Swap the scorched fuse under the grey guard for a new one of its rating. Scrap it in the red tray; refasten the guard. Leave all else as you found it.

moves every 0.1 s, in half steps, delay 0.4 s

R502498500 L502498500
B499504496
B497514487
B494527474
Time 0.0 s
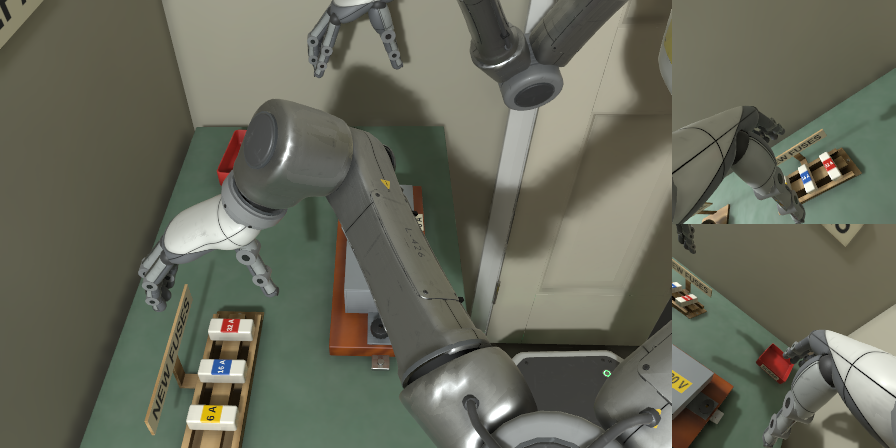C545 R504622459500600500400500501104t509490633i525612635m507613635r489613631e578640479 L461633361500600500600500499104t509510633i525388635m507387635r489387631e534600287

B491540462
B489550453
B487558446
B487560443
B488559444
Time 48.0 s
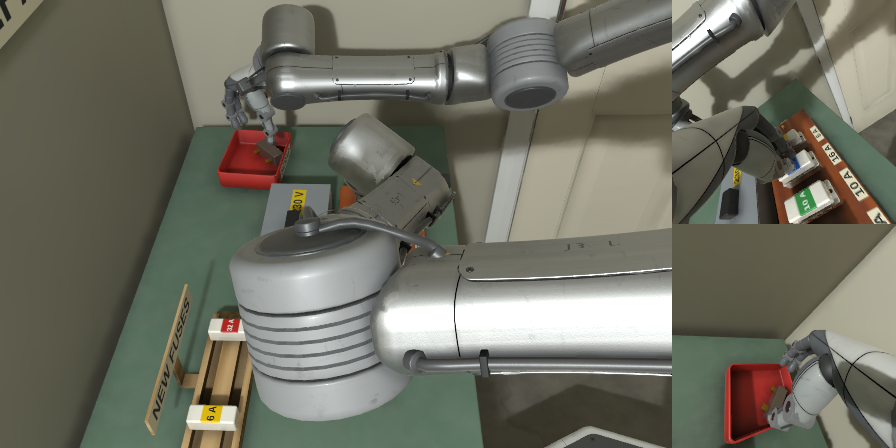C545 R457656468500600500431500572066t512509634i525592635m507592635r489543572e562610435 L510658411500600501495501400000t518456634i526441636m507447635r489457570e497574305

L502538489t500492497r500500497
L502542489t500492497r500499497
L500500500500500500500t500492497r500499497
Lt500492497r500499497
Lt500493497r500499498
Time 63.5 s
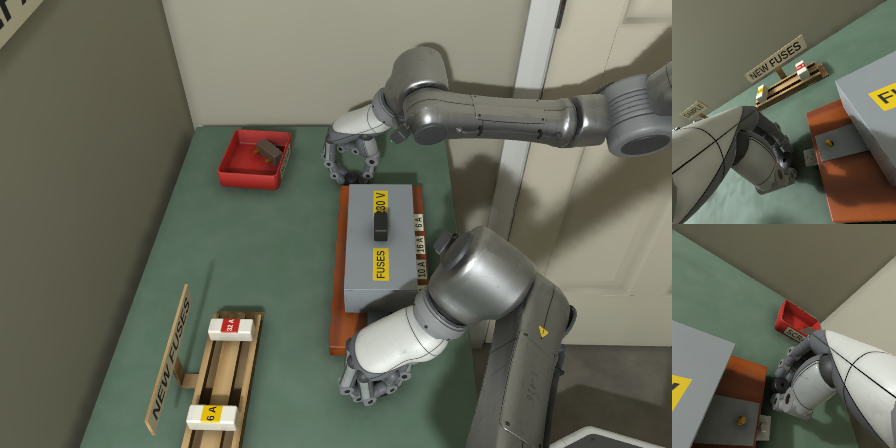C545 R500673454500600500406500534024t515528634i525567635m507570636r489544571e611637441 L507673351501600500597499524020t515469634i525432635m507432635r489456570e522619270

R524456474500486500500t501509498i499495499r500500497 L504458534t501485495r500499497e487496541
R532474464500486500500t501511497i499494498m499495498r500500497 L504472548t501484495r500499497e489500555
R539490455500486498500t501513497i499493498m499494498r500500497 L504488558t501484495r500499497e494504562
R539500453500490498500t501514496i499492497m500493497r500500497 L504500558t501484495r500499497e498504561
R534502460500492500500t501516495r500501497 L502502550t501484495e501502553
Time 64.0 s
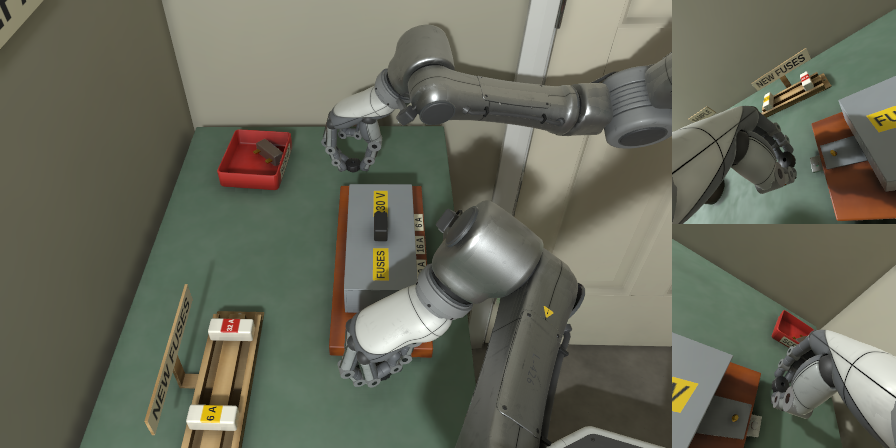C545 R501663452499600500404499529021t515531634i526567635m507568635r489544569e611635444 L508664353501600501597499524019t516468634i526433635m506432635r489456565e520616272

R524510472t501513497i499493498m500494498r500501497 L503508532t501484495r499499499e503502532
R511514484t500510498i499495499m500496499r500501497 L503512516t501484495e503502516
R505510493t500510498r500501498 L501510504t501484495
Rt500510497 L500504498t501484495
Rt500510497r500502499 Lt500484495
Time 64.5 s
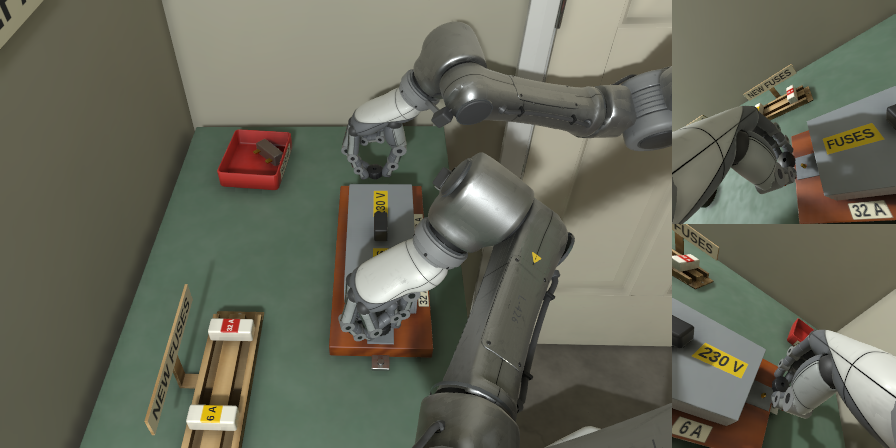C545 R510661442499600501402499518019t515532634i526566635m507568635r489544564e619637443 L508661367501600500597499525019t516468634i525433635m506432635r489454561e518617286

Rt500510497m499495498 Lt500484495
Rt500510498i498494498 Lt500484495
R502498498t500510498 Lt500484495
Rt500510498 Lt500484495
Rt500511497 Lt500484495
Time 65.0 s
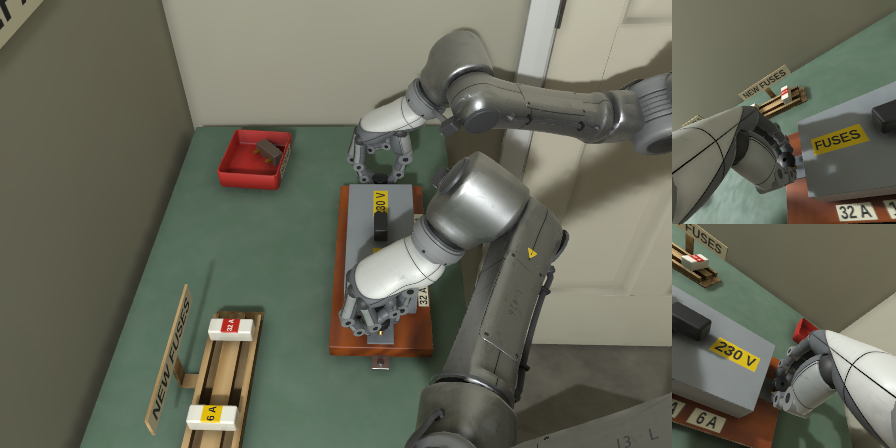C545 R512663440500600500402500517020t515531634i526567635m507568635r489546561e621638442 L508663369501600500597499525019t516468634i525433635m506432635r488454561e519617288

Rt500511497 Lt500484495
Rt500511497 Lt500484495
Rt500511497 Lt500484495
Rt500510497 Lt500484495
Rt500510497 Lt500484495
Rt500510497 Lt500484495
R502500498t500511497 L502500498t500484495
R502502498t500511497 L502502500t499484495
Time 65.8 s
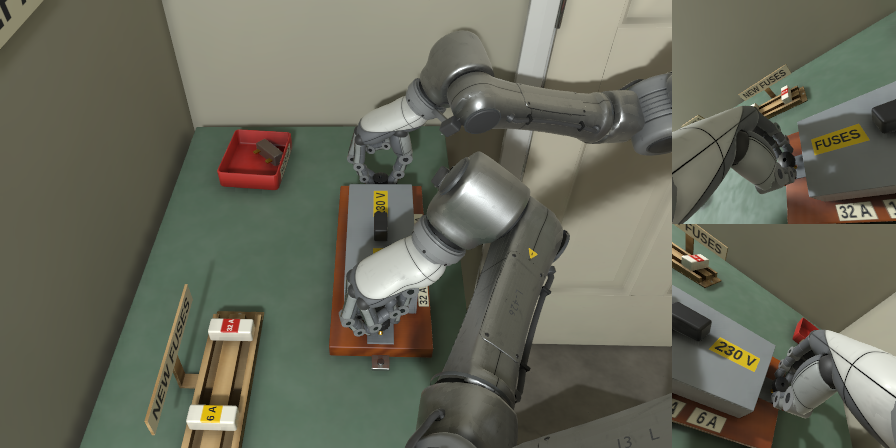C545 R512663440500600500402500518020t515531634i525567635m506568635r489547560e621638442 L508663369501600500597499524019t516468634i525433635m506432635r488454561e519617288

R502504498t500510497 L504504499t499484495
R502504498t499510497 L504504499t499484495
R502506498t499510497 L502506498t499484495
R502506498t499510498 L502506498t499484495
R502506498t499510498 L502506498t499484495
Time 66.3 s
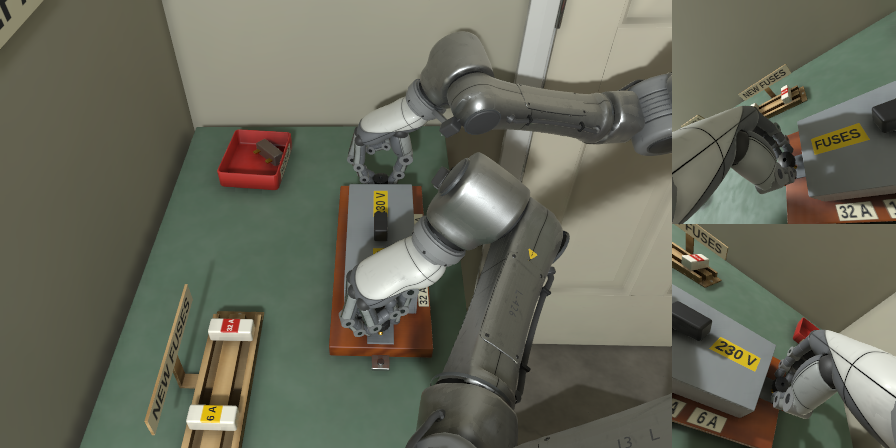C545 R512663440500600500402500518020t515531634i525567635m506568635r489547560e621638442 L508663369501600500597499525019t516468634i525433635m506432635r488454561e519617288

R502506498500504500500t499510498 L502506500500504502500t499485495m501507497
R502504500500514500500t499511497 L502506500500514502500t499485495i499509497
R502502500500528500500t499511497 L502504498500528500500t499484495
R502500498500528500500t499511497 L502500498502530500500t499484496
R502500500502516500500t499511497 L502498498502516500500t499484496
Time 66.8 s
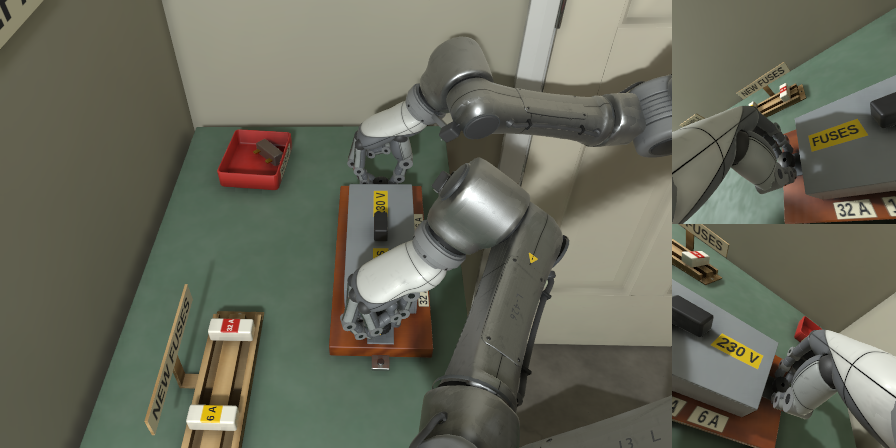C545 R512665440500600500402500518020t515531634i525566635m506568635r489547560e621639442 L508665369501600500597499524019t516468634i525433635m506432635r488454561e520618288

R502500500t499512497 Lt499484496
Rt499511497 Lt499484496m499507498
Rt499512497 Lt499484495
Rt499506498i500497499m500498499 Lt499492498i499504499m500504499
R502502500t500501500i500500501m500499500 L502500500t500500499i500501500m501500500
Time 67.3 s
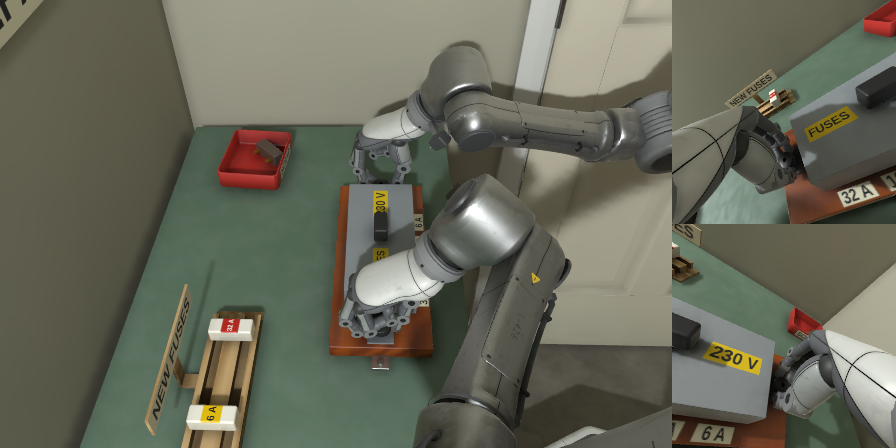C545 R512666440500600500406500534020t515531634i525566635m506567635r489547560e620641435 L508666369500600501600500507019t515468634i526434635m507432635r488454561e517615284

Rt500499500i500501500m500501500 L502502500t500501500i500499500m501499500
hold
Rt500499500i500501499m500501500 Lt500501500i500499499m500499499
Rt500499500i500501500m500502500 Li500499500m500499500
R502498498500494500500t499495500i500506500m500506500 Lt499505500i500494500m500495500
R502498498500486500500t499495500i500508500m500507500r500498505 Lt499505500i500492500m499493500r500502505
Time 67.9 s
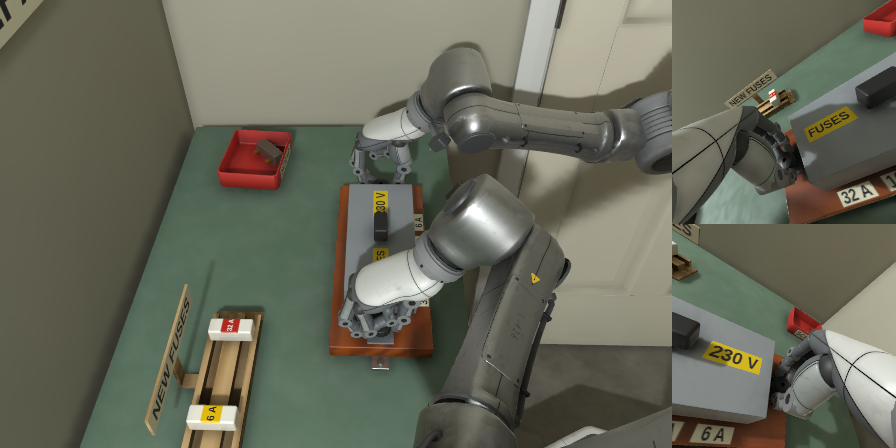C545 R512666440500600501406499534022t515529634i525568636m506568635r489547560e620641435 L508667369500600501600500507022t515470634i526432635m508431635r488454561e517615284

R510496498498478500500t499497500 L510496498t499504500r501501506
R526494496498476500500i500503500r500499506 L524496498t500501500i499497500m499498500r501501506e499500506
R531494505500480500500r500499506e530486535 L528496507r501501506e501502516
R522496523r500499505 L516496522m500501500
R497498529m501497500r500499504 L490498524r500501504
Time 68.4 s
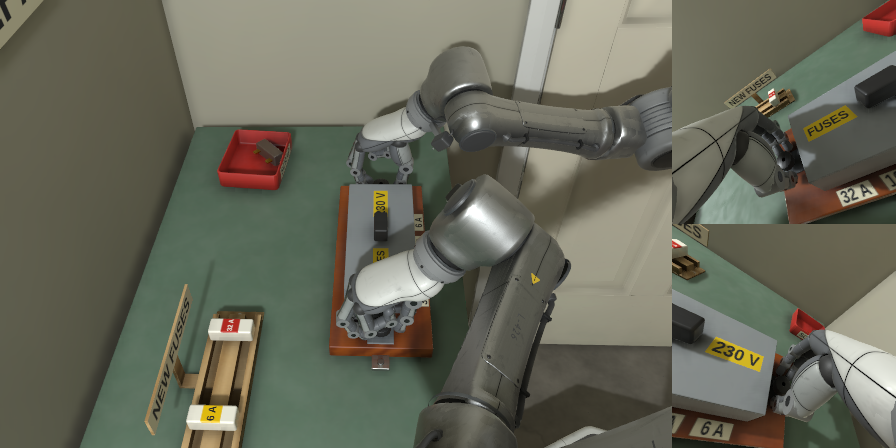C545 R512667440500600501404500528033t514525634i525574635m506575635r489546563e621641437 L509667369500600501600500507033t514474634i526426635m507425635r488455563e517615284

R462500525i498491499r500499502 L456498516i500502500m501508498
R446498495i499492499 L449498488m501507498
R458498454i500498500 L471498450m500502500e487482449
R498496441i500501500 L512500439m500499501
R543496452t501509499 L548500457t501492499
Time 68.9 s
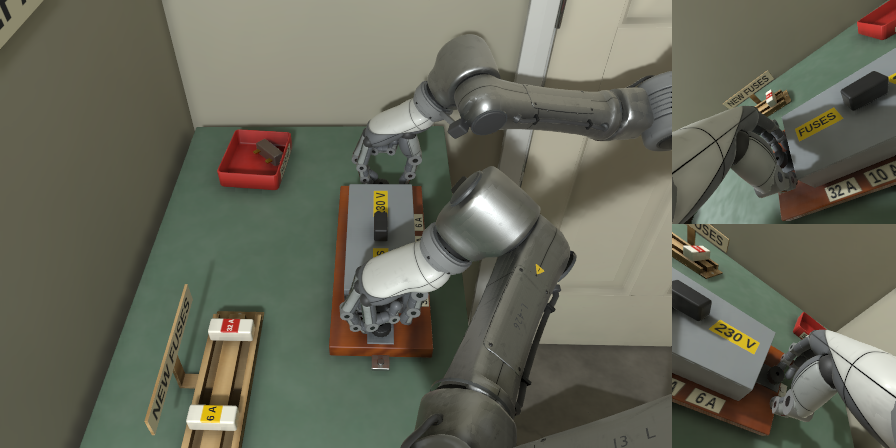C545 R514666444500600500401500517036t514525634i526578636m507576635r489544570e625638444 L510666372500600501600500507036t514475634i525424635m506422636r490457571e517616287

R558498496t501509499 L555500503t501494499
R544500543t500502500 L531498550t500499500e505512556
R504502560 L492498560e493494554
R461504545m498490498 L454498538i500508499e482480525
R448500503i499494499 L448498495
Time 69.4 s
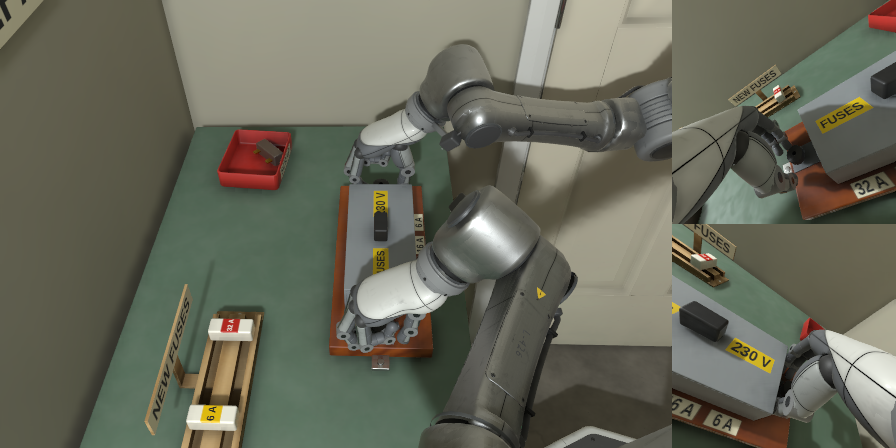C545 R514666436500600500401500517035t514525634i525575635m507577636r489543571e621639440 L511666364500600501600500507035t514475634i526424635m507424635r489457571e517615279

R462496454i500499500m500499500 L471498448i500501500
R502494441m500501500 L514498437i500499500
R542494450 L550498457t502491499e512512476
R556498497t501507499 L556500505t501494499
R540500546t500502500 L531500550t500498500
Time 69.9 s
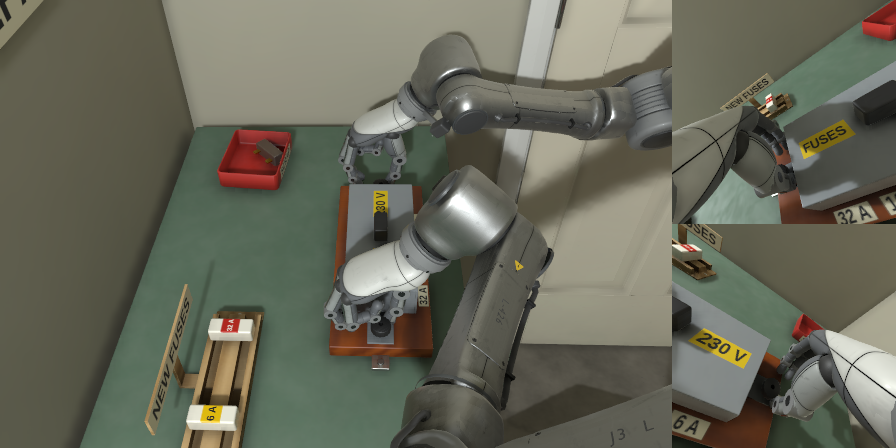C545 R509667444501600500401501517037t514522635i525576635m506575635r489543571e619637444 L504666372501600501600499507039t514480635i526425635m507424636r489457571e516614286

R502502562 L490500561t500500501
R463504543t500499500m499491498 L454498538t500501500i500508499e482480525
R448500503i499495499m500497499 L450498494i500503500e479474485
R462496454i500499500m500499500 L471498448i500501500e489484449
R502494439m500501500 L512498439t500499500e503500449
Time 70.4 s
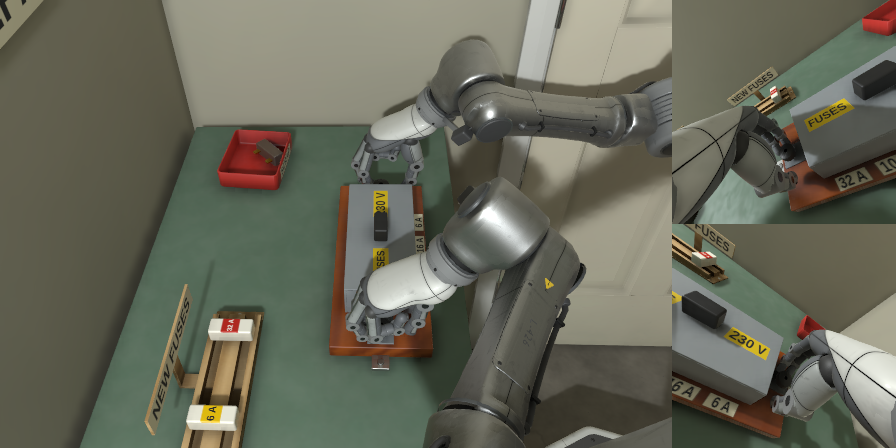C545 R516666440500600500401499516039t515526634i527581636m507581636r489543571e625639442 L511666369500600501600500508038t515474634i526419636m506421636r489457571e518617284

R542494450t501508499 L548498457t502491500i500499500e514514477
R556498497t501508499 L555500503t501493500e516520520
R542500546t500502500 L533500549t500498500e507514556
R504502562 L492500560i500503500
R461504543m499490498 L454498538t500501500i500508499
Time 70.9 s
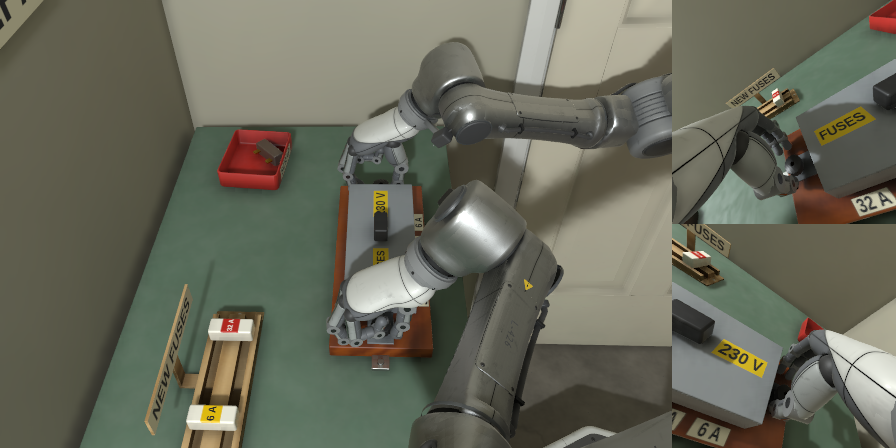C545 R510666437500600500401500517037t514522634i526576635m507576635r489543571e618639441 L507666365500600501600500507037t514477634i526424635m507424636r489457571e516614280

R447498501i498494499m500497499 L448498495
R462494454i500499500m500499500 L471496450i500501500
R502496441 L512498439e500496449
R542494450m500501500 L548500457t501492499i500499500e510508476
R556498497t501507499m500501500 L555500503t501494499
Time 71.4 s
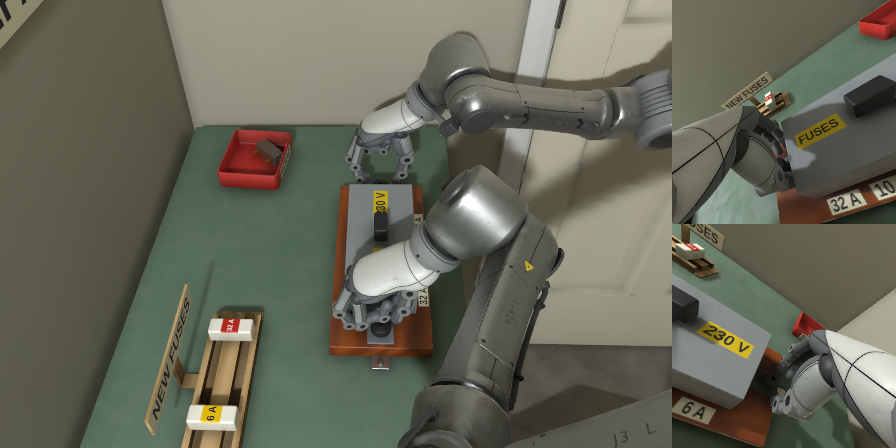C545 R511667445500600500401500517034t514526634i526576636m506576635r489543571e622638444 L506667373500600500600500507034t515474634i526424635m507423636r489457571e517615287

R540500546t500502500 L531498550t500499500
R504502560m500495499 L492498560i500503500
R463504543t500499500m499491498 L454498538i500508499e482480525
R448500503i498494499m500497500 L448498495e477476486
R460496454i499499499m500499500 L471498450i500501500e487484449
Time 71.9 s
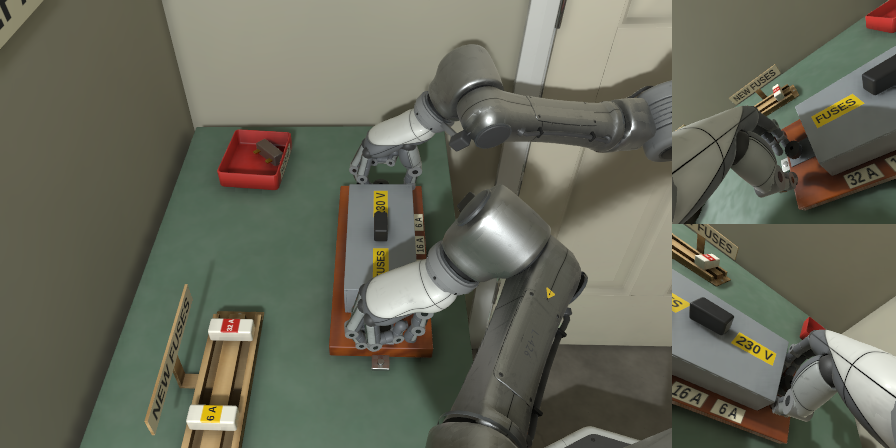C545 R515666437499600501401499516038t514526634i526576636m507584636r489543571e624640440 L512666366500600501600500508037t514474634i525418636m507424636r489457571e518616281

R500494439 L512498439
R542494450t501508499i500501500m500501500 L548498457t502491499i500499500
R558498496t501508499 L555500503
R542500546t500502500 L531500550t500499500e507512556
R502502562 L492500560e493494556
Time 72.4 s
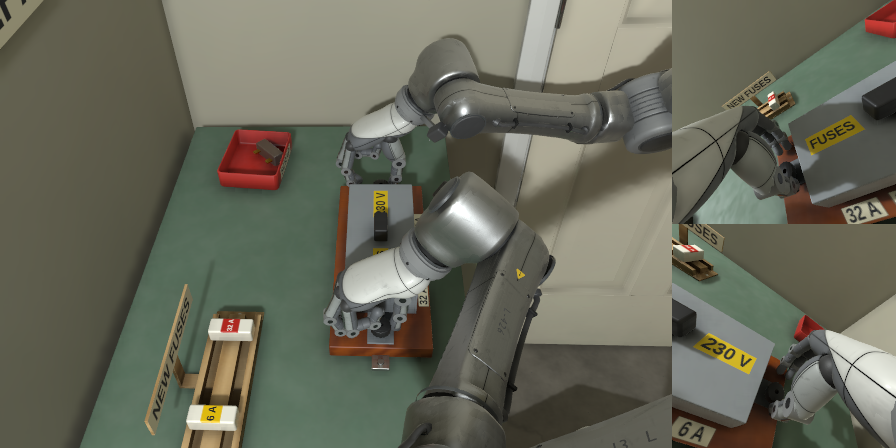C545 R508667440501600500401501517043t513517635i525575635m507575635r489543571e618638443 L505666368500600500600500507042t513482635i525425635m507424636r489457571e516614283

R461504545m499490498 L454498538i500508499e482480525
R448500503i499494499m500497499 L448498495i500503500
R462496454i500498500m500499500 L471498450i500501500
R502494439m500501500 L512498439
R542494450i500501500 L548498457t502491499e512512476
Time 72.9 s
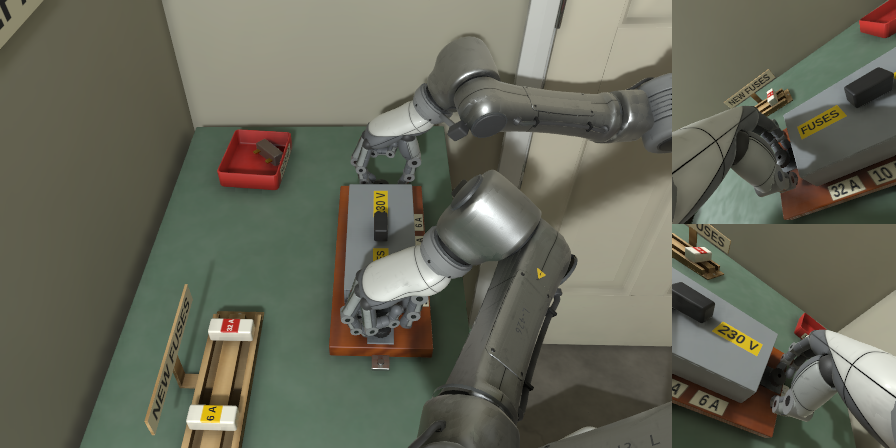C545 R514667444500600500401500517036t514526634i526578636m507577635r489543571e625638443 L509667372500600500600500508036t514475634i525423635m507422636r489457571e518616286

R556498497t501507499 L555500503e512516520
R540500546t500502500 L531500550t500499499e507512556
R502502560 L492500560e497498553
R463504543t500499500m499490498 L454498538t500501500i500508499e484482525
R448500503i499494500m500497500 L448498495i500502500
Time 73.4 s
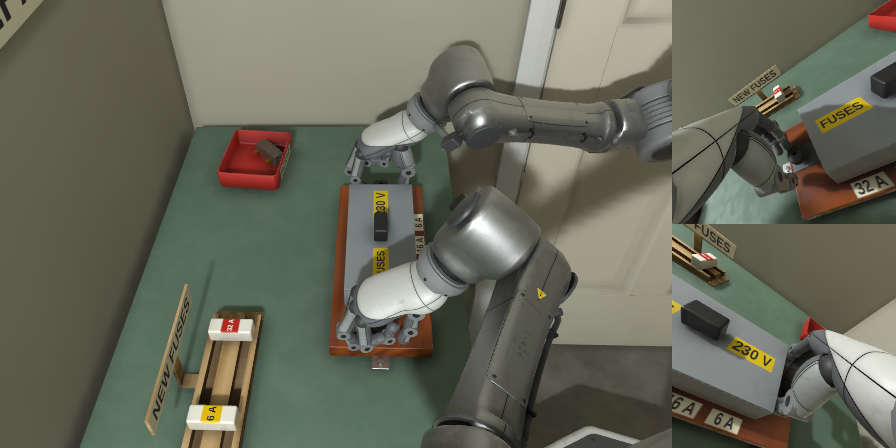C545 R514666436500600501401500517036t514525634i526576635m507578635r489543571e621640440 L511667364500600501600500507035t514475634i525424635m507424636r489457571e518615279

R460496454i500498500 L471498450
R500494439m500501500 L514498439
R542494450t501508499m500501500e534512486 L548498457t501491499e512512476
R555498487t501509499i500501500 L554500495t501494500
R536500520t500502500 L531500527t500498500
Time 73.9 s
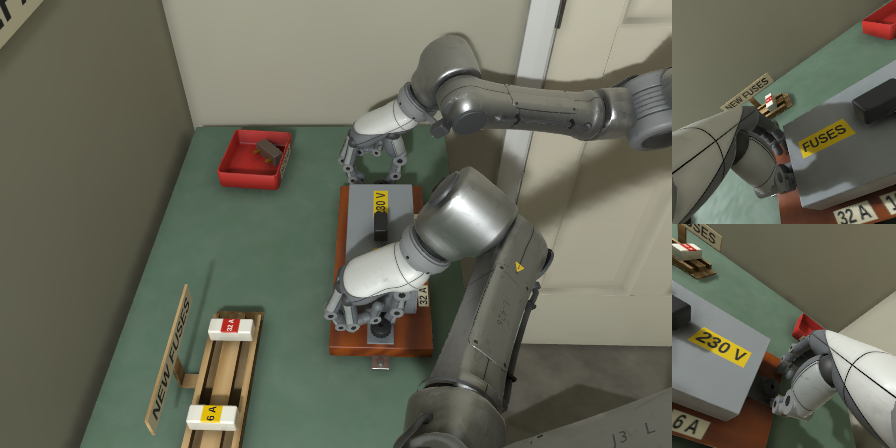C545 R509667444501600500401501517038t514522634i526576635m507575635r489543571e619637444 L505667372501600501600499507040t514480634i525424635m507424636r489457571e516614286

R507502529 L502500534
R484502523m499491498 L479500522t500501500
R478500512m499491498 L477498506i500507499
R486496502m500496499 L487496498
Rm500501500 Li500501500
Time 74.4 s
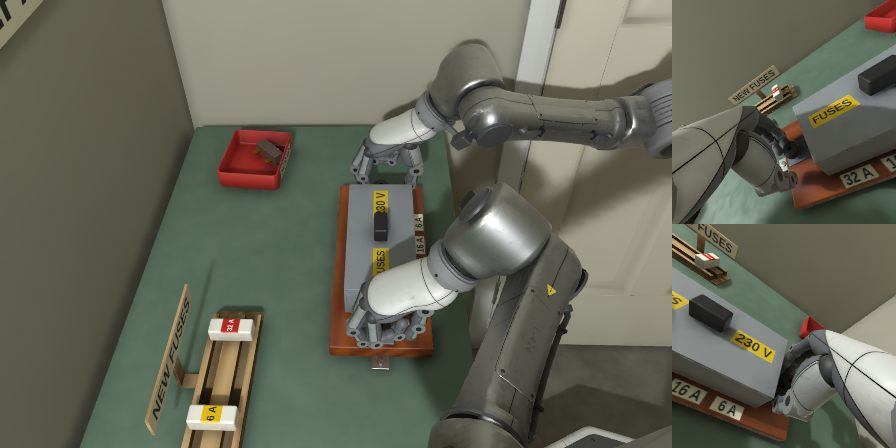C545 R515666438499600500401499516037t515526634i526576635m508583637r489543571e625639442 L512667367500600501600500508037t515474634i525418636m507424636r489457571e519617282

Rm500502501 Li500499500
hold
R510500496 L508500499
R525500494 L524500500498500500500
R531498503 L530498507e503504518
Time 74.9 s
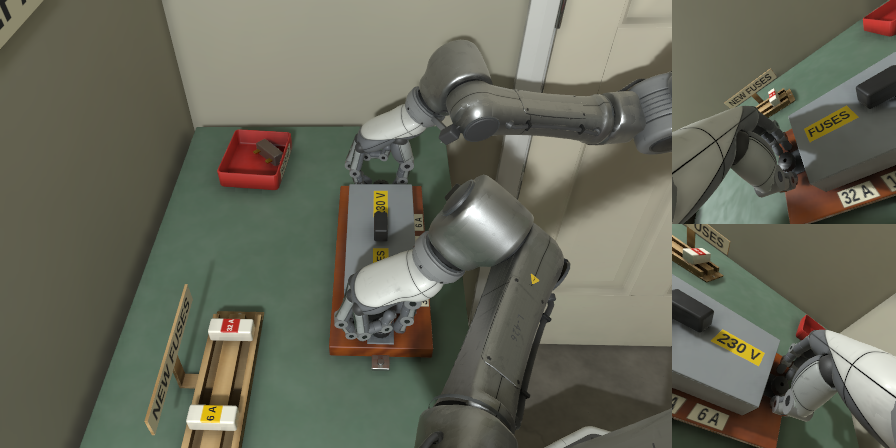C545 R512666440500600500401500517034t514525634i526577635m507575635r489543571e622638443 L508667369500600501600500507034t514475634i525425635m507424636r489457571e518616283

R524496520 L520496521
R497498529i499495500 L490498526m500504499
R460500525i498491499m500497499 L456498518i500503500m500507498
R445500497i498492499m500499500 L447498489m500507498
R460498456i500498500 L469500450m500501499e487482447
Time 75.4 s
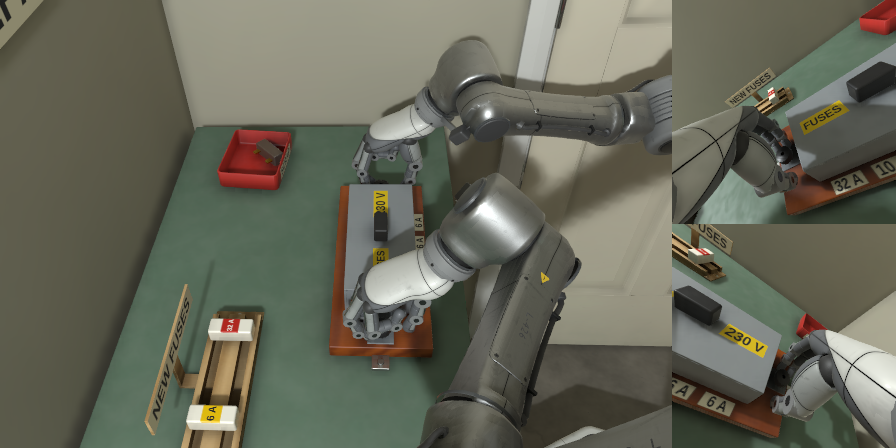C545 R516666440500600500401500517039t514525634i527582636m507579636r489543571e625639443 L512667370500600500600500508039t514475634i526421636m507419637r489457571e518617285

R500496441i500501500m500501500 L512498441m500499500e499494447
R542494450t501508499 L550498457t502491499i500499500e512512474
R558496496t501508499 L555500503t501493499
R544500545t500502500i500501500 L530500548t500498500
R502502560m500495499 L492500558i500503499
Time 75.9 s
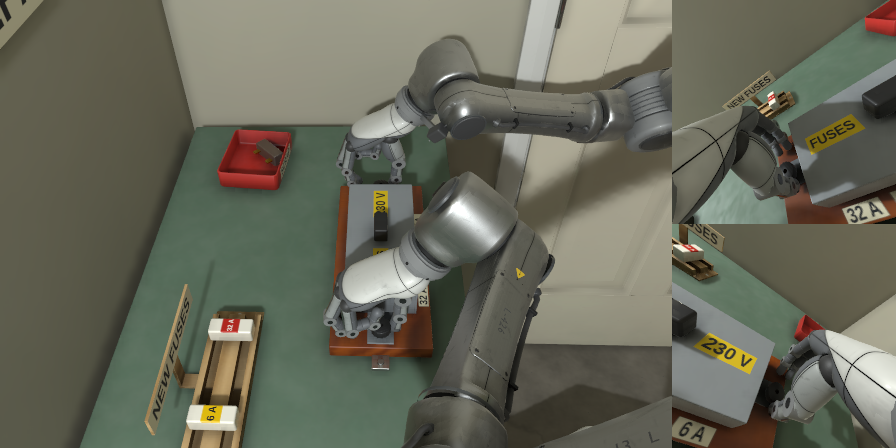C545 R508667442501600500401501517041t513518635i525574635m507576636r489543571e618637443 L505667370501600500600499507042t513483635i526424636m507425635r489457571e516614283

R461504545t500499500m499490498 L454498538500502500500t500501500i500508499e482480523
R448500503i499494499m500497499 L449496497m501504500
R462496454i500499500 L471498450i500501500m500501500
R502494439m500501500 L512498437i500499500
R542492450t501508499 L547498455t501491499e512512476
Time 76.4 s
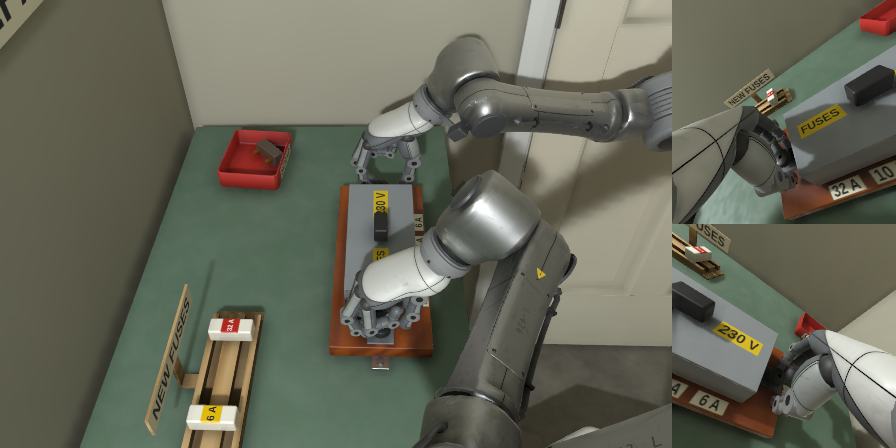C545 R514667443500600500401500516036t514526634i526578636m507577636r489543571e625638444 L509667372500600500600500507035t515474634i526423635m506422635r489457571e519617286

R556498497t501508499 L555500503t501494500e514516520
R542502546t500502500 L531500550t500498500e507512556
R504502560 L492500560t500500501e497498553
R461504543m499490498 L454500538t500501500i500508499e484484525
R446500503t500499500i499494499m500497499 L449498497i500503500e481480485
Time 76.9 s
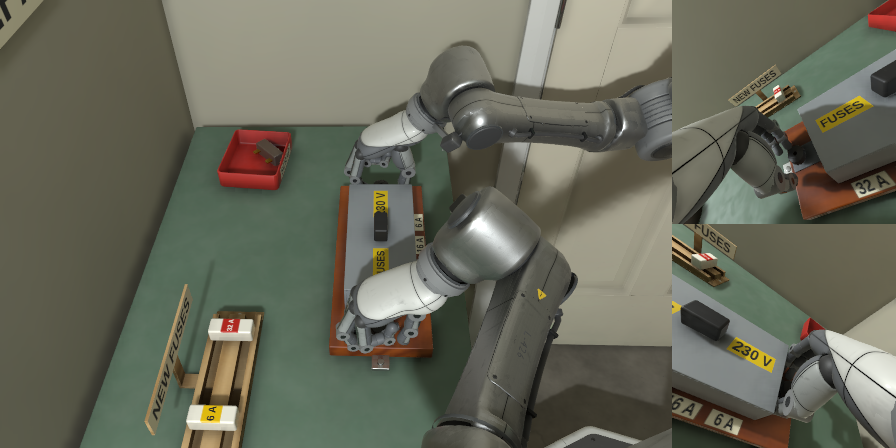C545 R514666435500600501401500517036t514525634i526576636m507577635r489543571e621639441 L510667364500600501600500507035t514475634i526424635m507424635r489457571e518615279

R462496454i500499500 L471496450i500501500e489486449
R502494439m500501501 L512496437i500499500e503498447
R542492450t501508500m500501501 L550498457t502491499e514514475
R556496497t501508500 L555500503t501493499
R542502546t500502500 L531500550t500498500
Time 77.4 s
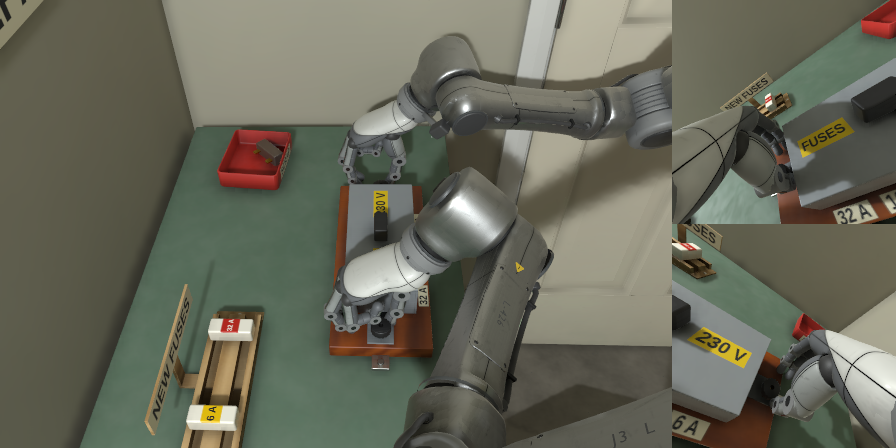C545 R509667444501600500401501517038t514521634i526576635m507575635r489543571e619637444 L505667372500600500600500507040t514480635i526425635m507424635r489457571e516615286

R504504562 L492500560i500503500
R463504543m499491498 L454498538t500501500i500508499e482480525
R447498501i498494499m500497499 L449496497t500501500i500503500e479474485
R460494454i499499500m500499500 L471498448e489484449
R500494441m500501500 L512498437i500499500e503500447
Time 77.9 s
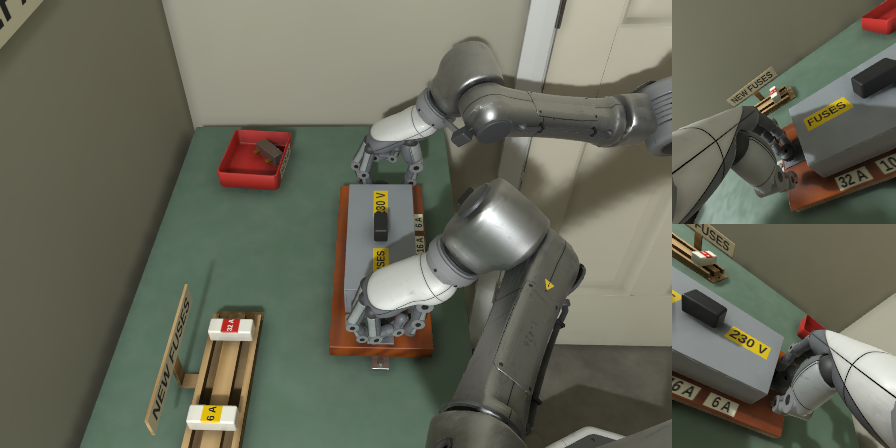C545 R516666440500600500401499516039t515526634i527581636m507581637r489543571e625639443 L511667369500600500600500507038t515474634i526419636m506421636r489457571e519617284

R542494450 L548500457t502491499e514514475
R556498497t501508499 L556500505t501494500
R542502546t500502500 L533498549t500498500
R504502560m500495499 L492498560i500503500
R463504543t500499500i500498499m499491498 L454500538t500501500i500508499e482482525
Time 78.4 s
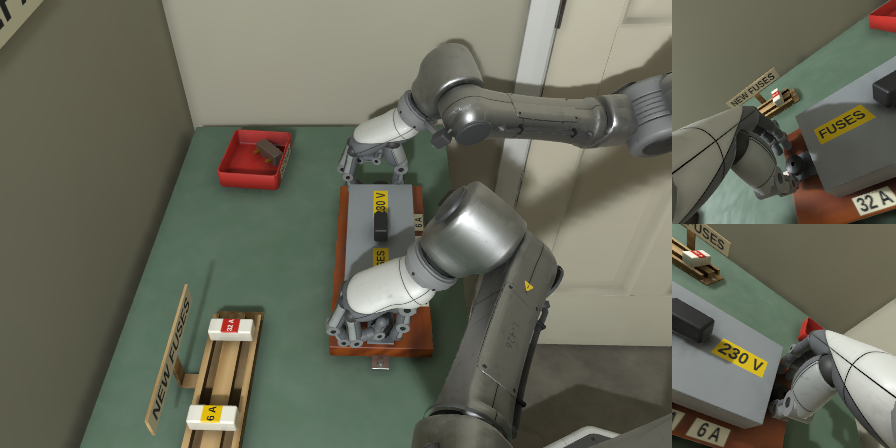C545 R510666437500600500401500517037t514522635i525576636m507576635r489543571e618638441 L507667365500600500600500507037t514477634i526424635m507424635r489457571e517614280

R447500501i499494499 L448498495m501504499e477476486
R460496454i500499500m500499500 L471498448i500501500e487484449
R500494441m500501500 L512498439i500499500e503500449
R542494450t501508499 L548498457t502491499e516514475
R556496497t501508499m500501500 L555498503t501494499e517520519
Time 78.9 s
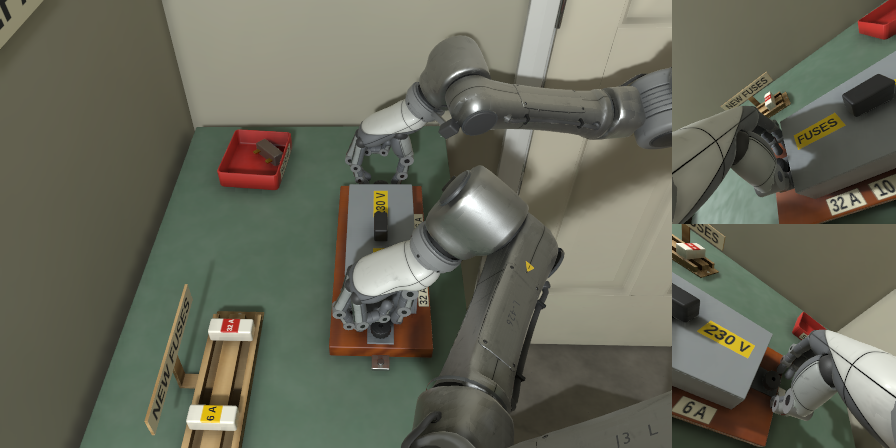C545 R511667445500600500401500517034t514526634i525577635m507576635r489543571e622637445 L506667373500600499600500507034t514474634i526424635m507423635r489457571e518616287

R542500546t500502500 L531498550t500498500e509514555
R504502562 L490500561i500503500e495498556
R463504545m499491498 L454500538t500501500i500508499e484482525
R448500503i499494499 L449498497i500503500e481478485
R460494454i500499499m500499500 L471498450e489486449
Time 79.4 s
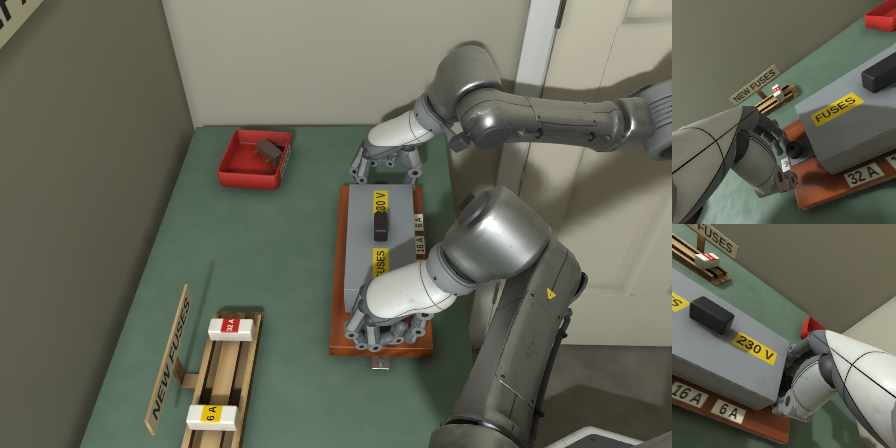C545 R515666437499600501401499516038t515526634i525576636m508584637r489543571e624639441 L512667366499600500600501507037t515474634i525418636m507424635r489457571e519617281

R500494439 L512498437e503500447
R542494448i500501500 L547498455t501491499i500499500e516514473
R556498495t501508499m500501500 L555498503t501494500e516520520
R542502546t500502499 L533500549t500498500e510514557
R504502562 L490500561e497498555
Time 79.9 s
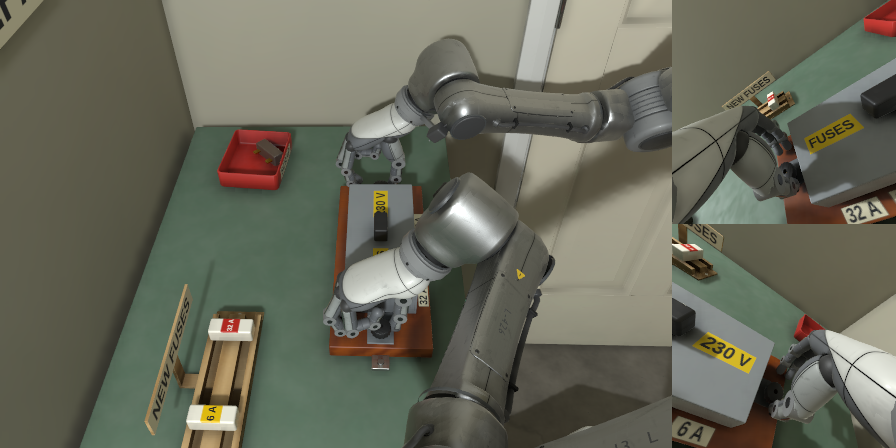C545 R509667440501600500401501517043t513517635i526576635m507575635r489543571e618637443 L505667368500600500600500507042t513483634i526425635m507424635r489457571e516614283

R461502545t500499500m499490498 L454498540t500501500i500508499e484482525
R448500503i498495499 L449496497e482480487
R462496454i500498500m500499500 L471498450i500501500e489486449
R502494439i500499500 L512498439e503500449
R542492450 L549500453t501492499e514514473
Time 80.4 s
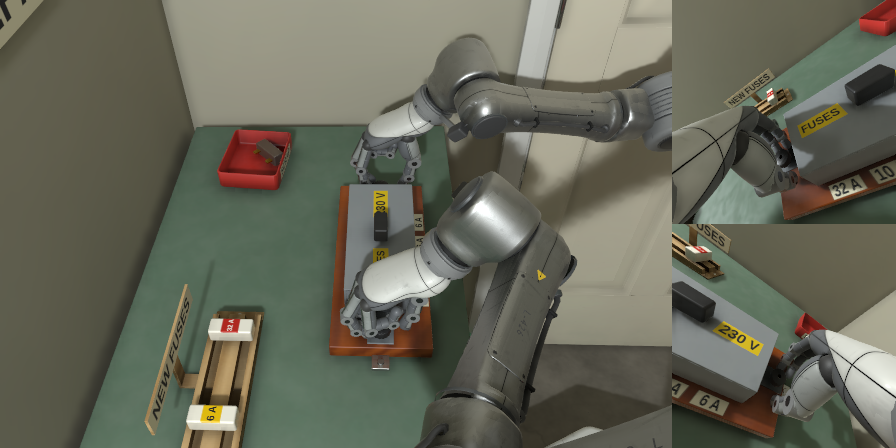C545 R514667443500600500401500516036t515526634i526579636m507578635r489543571e625638444 L509667372500600500600500507035t515474634i526422635m507422635r489457571e519617286

R556496495t501507499m500501500 L555500501t501494499
R542502544t500502500 L530500548t500498500
R502504560 L490498561
R461504547t500499500i499500500m499490498 L454498540t500501500i500508499e482480525
R448498505i498496499 L449498499i500503500e480476487
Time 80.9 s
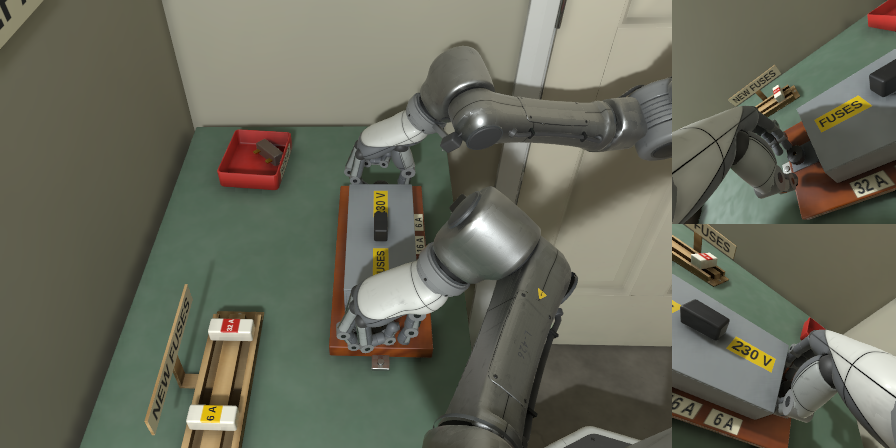C545 R514666436500600501401500517036t514525634i526576635m507577635r489543571e621639441 L511667364500600501600500507035t514475634i526424635m507424635r489457571e518616279

R462494456i500499500m500499500 L471498450i500501500e489484449
R502494439 L514498437t500498500i500499500e503500447
R542494448t501508499m500501500 L549498455t502491500e514514473
R554498485t501508500 L554498495t501494500
R536500520t500502500 L531498527t500498500
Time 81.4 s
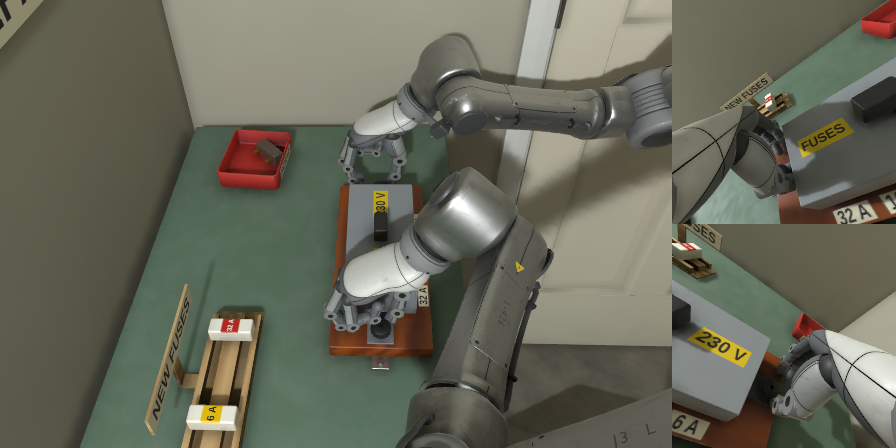C545 R509667444501600500401501517038t514521634i525576635m507575635r489543571e619637444 L505667372500600500600500507039t514480634i526425635m507424635r489457571e517615286

R505502532 L500500535
R482502525t500499500m499491499 L480500524t500501500i501507499
R478500512m499491499 L477498506i500508499
R488496500m500497500 L487496496i500503500
Rm500501500 Li500499500
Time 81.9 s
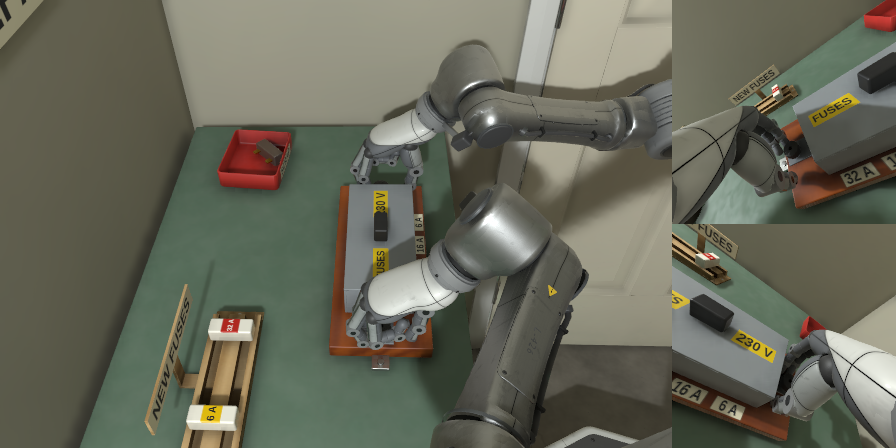C545 R515666437500600500401499516037t515526634i526576636m508584636r489543571e625639441 L512667367499600500600501507037t515474634i525417636m507424635r489457571e519618282

hold
hold
R500484500t499497500i500503500m500504500 L500484500t499503500i500496500m500496500
R500464498t499493500i500507500m500507500 L500464500t499507500i500493500m500493500e487486504
R502442498t498490500i500510500m500509500 L504440497t498510500i500490500m500490500e483478505
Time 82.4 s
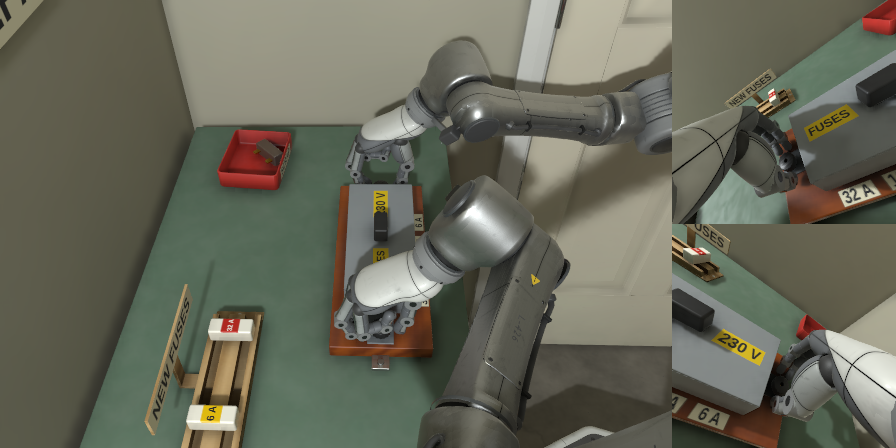C545 R512667440500600500401500517034t514525634i526576636m507575635r489543571e622638443 L508667369500600500600500507034t514475634i526425635m507424635r489457571e518617283

R504426497500502500500t498489500i500511500m500510500 L507424493500498500500t498510500i500490500m500490500e483478507
R505412495500508500500 L516412487500492500500t499507500e448432517
R509410492500512500500 L523410482500488500500e404356534
R509414490500514500500e459486511 L525416478498486498500e402324543
R509426490500514498500 L524428476498484498500e432346540
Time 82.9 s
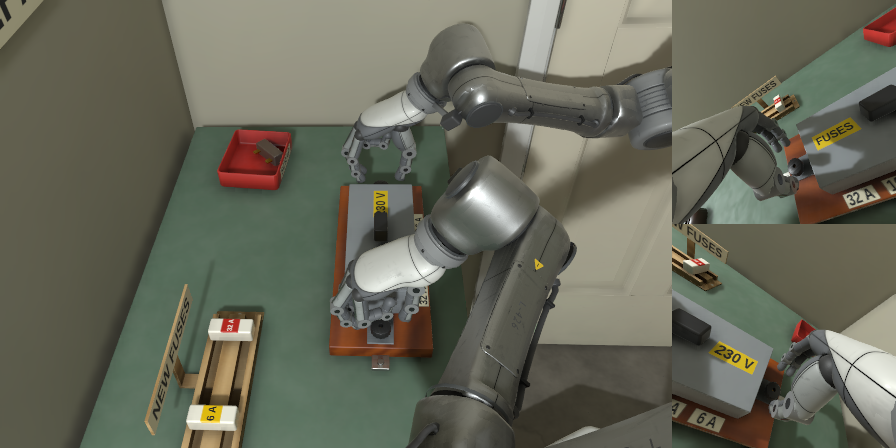C545 R512658440500600500401500517050t513518634i526584636m507584635r489543571e620637444 L508658369500600500600500507051t513482634i526416635m507416635r489457571e516614284

R509446492500510498500 L521446480498488498500e462396529
R507464495500506500500 L514464487498494498500e481436517
R503482495 L507482493e491468508
hold
R500498498
